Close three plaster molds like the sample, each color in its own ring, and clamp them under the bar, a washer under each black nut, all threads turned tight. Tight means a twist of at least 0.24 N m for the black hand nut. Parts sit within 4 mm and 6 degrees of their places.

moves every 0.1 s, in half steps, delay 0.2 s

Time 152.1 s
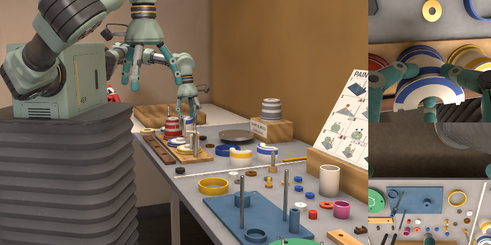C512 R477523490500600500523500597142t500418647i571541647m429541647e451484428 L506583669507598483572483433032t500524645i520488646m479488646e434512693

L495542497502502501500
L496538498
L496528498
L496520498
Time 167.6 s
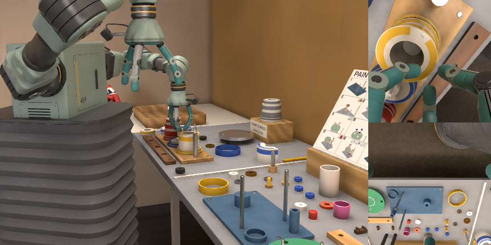C512 R477523490500600500523500597142t500418647i571541647m429541647e451484428 L495584635501600500477500403025t500521647i519490647m482490646e450519690

hold
hold
hold
L497480496t500508500i507496500m493496500
L499464493t500517500i514491500m485492500
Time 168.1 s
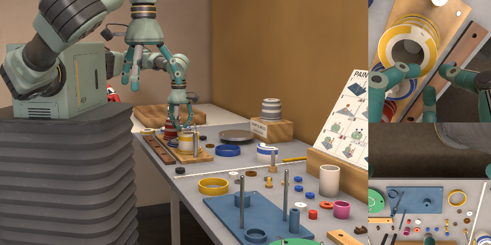C512 R477523490500600500523500597142t500418647i571541647m429541647e451484428 L495583635500600500477500403027t500521647i519490647m482489646e451519690

L502444483500502500500t500523500i520488500m479488500
L504436471500504500500t500525500i523486500m477487500
L511436449500508500500t500525500i524487499m477487500
L519444426500512500500
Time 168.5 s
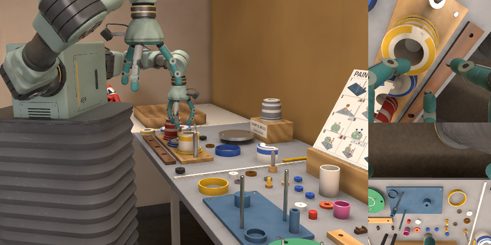C512 R477523491500600500523500597142t500418647i571541647m429541647e451484428 L495578634500600500477500403064t500541647i534480647m466480647e451519689

L529462395500516500500i509495499
L536482368500522500500e652502422
L541506345500524500500e669504400
L545524334500526500500e668512381
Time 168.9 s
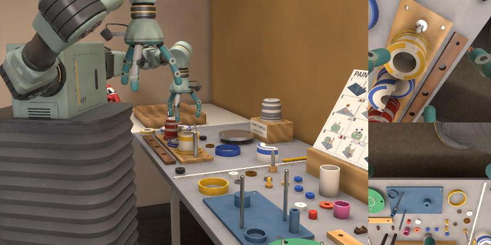C512 R477523490500600500523500597142t500418647i571541647m429541647e451484428 L499571624500600500471500404107t500562647i553469647m447470647e462518686

L544540328500528500500
L545546327500528500500
L544550324500528500500
L546552325498528499500
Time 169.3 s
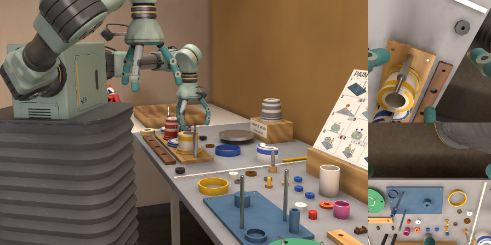C512 R477523490500600500523500597142t500418647i571541647m429541647e451484428 L506574600500600500459500409108t500562647i554469646m447469647e486520670

L546554325498528499500
L545556327498528499500
L545562331498528499500
L543568339499526497500
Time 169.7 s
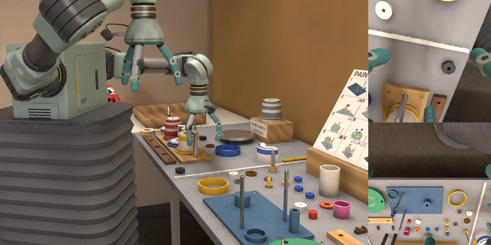C512 R477523490500600500523500597142t500418647i571541647m429541647e451484428 L513582574499600501446500416108t500562647i554469646m447469647e505524646

L535572362499524497500
L528570388499518497500e517550387
L520560424498514499500
L511548454498508499500
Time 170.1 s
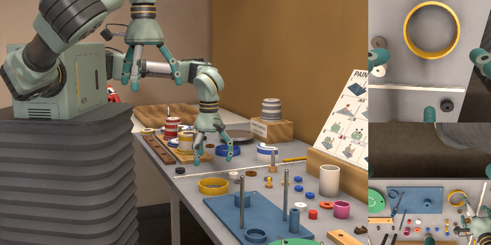C512 R477523490500600500523500597142t500418647i571541647m429541647e451484428 L519593550499600501435500424108t500562647i554469646m447469647e514530622

L505536478
L501528489
hold
L500508500
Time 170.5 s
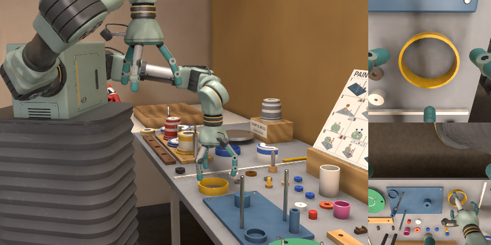C512 R477523490500600500523500597142t500418647i571541647m429541647e451484428 L521600542500600501432500427108t500562647i554469646m447469647e515536612

hold
L499500502
hold
hold
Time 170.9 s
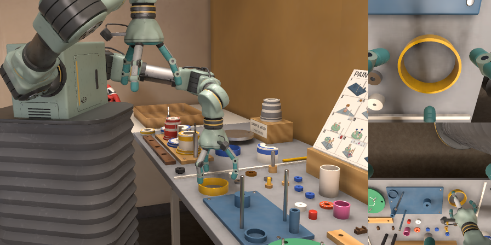C512 R477523490500600500523500597142t500418647i571541647m429541647e451484428 L522602542500600500432500427108t500562647i554469646m447469647e514537611

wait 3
L499498502
hold
hold
L496502503
L495510504
L495522504
L496532503
L499536502
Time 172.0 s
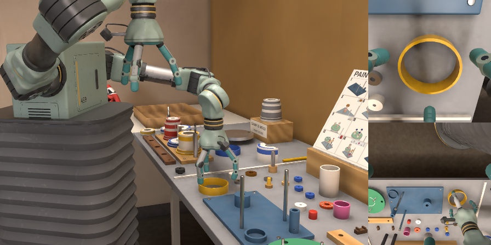C512 R477523490500600500523500597142t500418647i571541647m429541647e451484428 L522603542500600500432500427108t500562647i554469646m447469647e514538612

L499534502
L499528502
L497518501
L497510501
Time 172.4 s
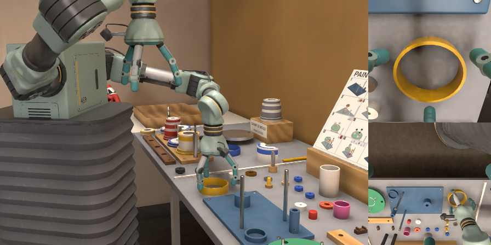C512 R477523490500600500523500597142t500418647i571541647m429541647e451484428 L522608542500600500432500427108t500562647i554469646m447469647e513541612

hold
hold
hold
hold
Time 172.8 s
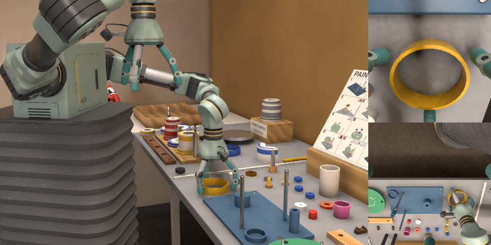C512 R477523490500600500523500597142t500418647i571541647m429541647e451484428 L522610542500600500432500427108t500562647i554469646m447469647e513542611

Lt500492500i495503500m504502500
hold
Lt500494500i495503500m504502500
Lt500499500i495503500m504502500
Li495503500m504502500
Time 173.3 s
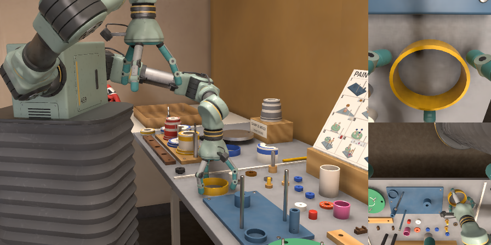C512 R477523490500600500523500597142t500418647i571541647m429541647e451484428 L522611542500600500432500427100t500556647i550471646m449471647e513542611

Li495503500m504502500
Lt500498500i495503500m504503500
Lt500497500i500499500m499500500
Lt500498500i496502500m504502500
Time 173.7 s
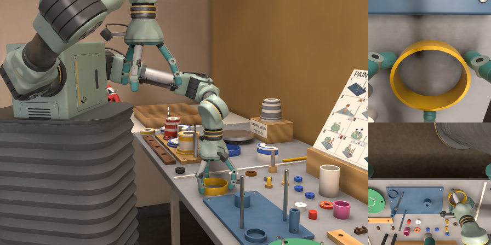C512 R477523490500600500523500597142t500418647i571541647m429541647e451484428 L522611542500600500432500427093t500556647i546474646m453473647e513542611

Lt500493499i489506499m511506499
Lt500488499i482511498m519510498
Lt500486499i481511497m519510498
Lt500487499
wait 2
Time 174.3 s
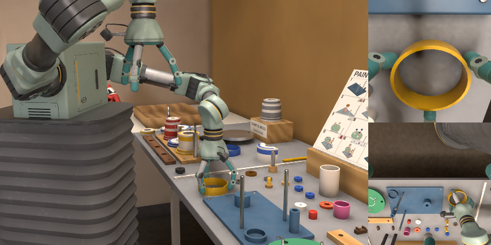C512 R477523490500600500523500597142t500418647i571541647m429541647e451484428 L522611542500600500432500427089t500554647i545475646m454474647e513542611

L499486502
L498472504
L496450507
L496432512500498500500
L494410524500496500500
L491396538500492500500
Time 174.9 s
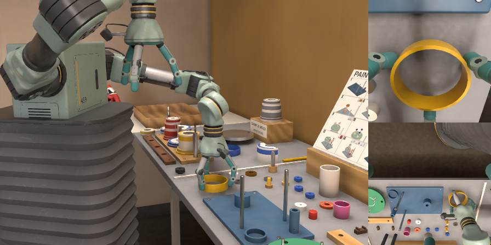C512 R477523490500600500523500597142t500418647i571541647m429541647e451484428 L522607543500600500432500427089t500554647i545475646m454474647e513541612

L487386563500488500500e499440561
L482386585500484500500e491440586
L478396610500480500500
L474406629500478500500
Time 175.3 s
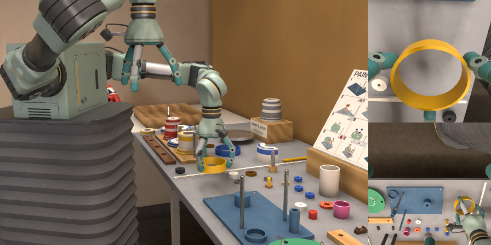C512 R477523490500600500523500597142t500418647i571541647m429541647e451484428 L521592548500600500435500424089t500554647i545475646m454474647e514532617

L470422645500474500500
L469434656502472501500
L467444664502470501500
L465448667502470501500
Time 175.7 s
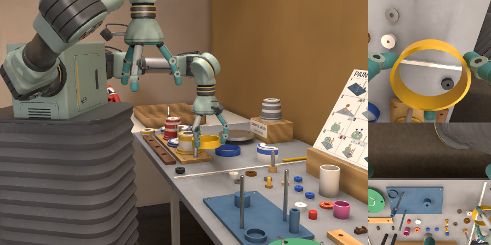C512 R477523490500600500523500597142t500418647i571541647m429541647e451484428 L517579567501600500444500417089t500554647i545475646m454474647e511524634

L464452669502468501500
L464452669499468502500
L464456669500468500500
L465460667502470501500m518508498
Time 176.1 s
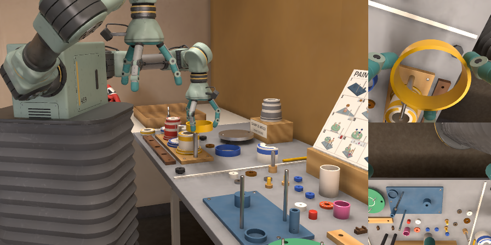C512 R477523490500600500523500597142t500418647i571541647m429541647e451484428 L513571592500600500457500410089t500554647i545475646m454474647e498519657

L465472663502470501500
L467486655502472501500
L471506636502474501500
L475526616502478501500
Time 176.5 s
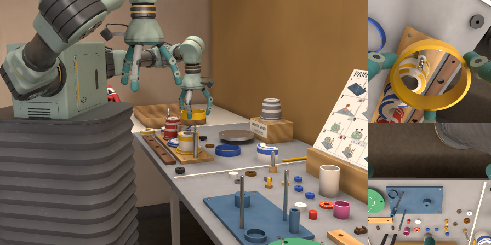C512 R477523490500600500523500597142t500418647i571541647m429541647e451484428 L508566617500600500472500404089t500554647i545475646m455474647e478516676

L481544587502484501500
L488556561500488500500
L491562538
L493562521
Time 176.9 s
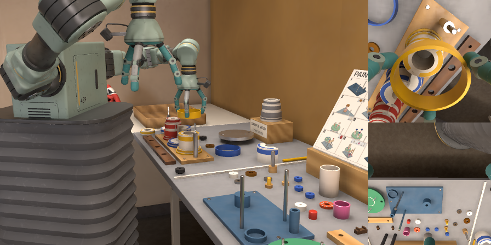C512 R477523491500600500523500597142t500418647i571541647m429541647e451484428 L505570634500600500483500401089t500554647i545475646m455474647e460517686

L494554511
L495542504
L496526500
hold
